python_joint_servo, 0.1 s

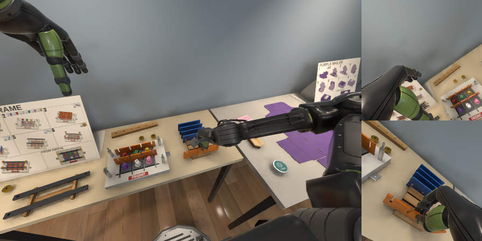R joints 103 63 -122 135 41 -65 88, 404 -221 64, -1 0 -100, 100 -1 -1, 1, tips 15 39 124, 24 55 126, 6 55 125, -10 40 62, -21 40 56. L joints 124 36 -77 101 90 -102 64, 443 126 424, 0 0 -100, -100 0 0, 96, tips 15 12 123, 21 -106 124, 4 -106 125, -13 -107 122, -28 -104 102. Torso joints 355. Base. Camera 102 -25 550, 70 -22 -68, -29 -96 0
right.servo_j([1.795, 1.095, -2.127, 2.360, 0.713, -1.137, 1.530])
right.gripper.move(0.001)
right.move_thumb(0.015, 0.039, 0.124)
right.move_index(0.024, 0.055, 0.126)
right.move_middle(0.006, 0.055, 0.125)
right.move_ring(-0.010, 0.040, 0.062)
right.move_little(-0.021, 0.040, 0.056)
left.servo_j([2.166, 0.634, -1.339, 1.758, 1.569, -1.777, 1.120])
left.gripper.move(0.096)
left.move_thumb(0.015, 0.012, 0.123)
left.move_index(0.021, -0.106, 0.124)
left.move_middle(0.004, -0.106, 0.125)
left.move_ring(-0.013, -0.107, 0.122)
left.move_little(-0.028, -0.104, 0.102)
torso.move(0.355)
base.move(0.000, 0.000, 0.000)

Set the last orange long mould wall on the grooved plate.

right.servo_j([1.819, 1.104, -2.113, 2.370, 0.750, -1.148, 1.509])
right.gripper.move(0.000)
right.move_thumb(0.017, 0.051, 0.120)
right.move_index(0.023, 0.048, 0.123)
right.move_middle(0.006, 0.051, 0.123)
right.move_ring(-0.010, 0.040, 0.059)
right.move_little(-0.021, 0.040, 0.054)
